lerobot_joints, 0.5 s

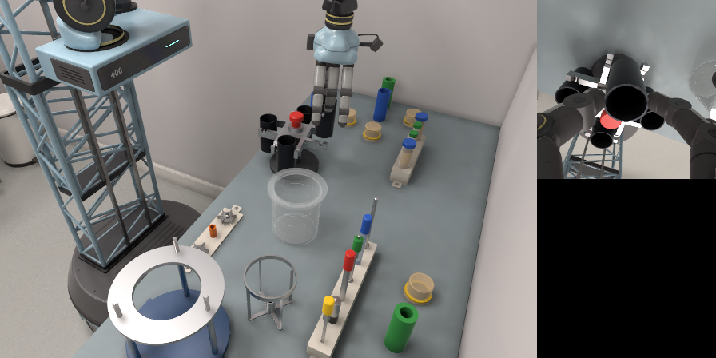R joints -47 35 -38 111 29 45 57, 637 178 234, -2 -2 -100, 43 -90 1, 41, tips 0 -33 176, 30 94 176, 0 31 178, -30 96 176. Torso joints 608. Base. Camera 977 -676 746, -39 65 -65, 86 51 0
{"j1.pos": -47.1, "j2.pos": 35.3, "j3.pos": -38.1, "j4.pos": 110.9, "j5.pos": 28.8, "j6.pos": 45.1, "j7.pos": 57.1, "grip.pos": 27, "thumb_x.pos": 0.0, "thumb_y.pos": -33.4, "thumb_z.pos": 175.7, "index_x.pos": 30.3, "index_y.pos": 94.2, "index_z.pos": 176.3, "middle_x.pos": 0.0, "middle_y.pos": 30.9, "middle_z.pos": 177.9, "ring_x.pos": -30.3, "ring_y.pos": 96.1, "ring_z.pos": 176.1, "t1.pos": 607.6, "forward.pos": 0.0, "left.pos": 0.0, "turn_left.pos": 0.0}

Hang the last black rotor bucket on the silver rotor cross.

{"j1.pos": -44.6, "j2.pos": 40.8, "j3.pos": -34.9, "j4.pos": 111.5, "j5.pos": 34.0, "j6.pos": 40.0, "j7.pos": 53.2, "grip.pos": 17, "thumb_x.pos": 0.0, "thumb_y.pos": -23.8, "thumb_z.pos": 173.4, "index_x.pos": 30.3, "index_y.pos": 94.2, "index_z.pos": 176.2, "middle_x.pos": 0.0, "middle_y.pos": 16.8, "middle_z.pos": 173.5, "ring_x.pos": -30.3, "ring_y.pos": 95.7, "ring_z.pos": 176.2, "t1.pos": 607.2, "forward.pos": 0.0, "left.pos": 0.0, "turn_left.pos": 0.0}
